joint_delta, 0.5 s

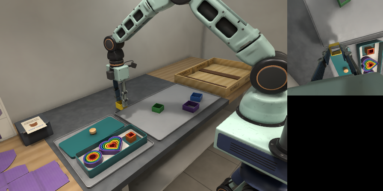R joints -17 44 0 83 0 54 108, 581 166 103, 0 0 -100, -100 2 0, 39. Torso joints 401. Base. Camera -110 632 535, 67 -60 -44, -68 -73 -6

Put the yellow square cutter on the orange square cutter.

R389381517727485398641490
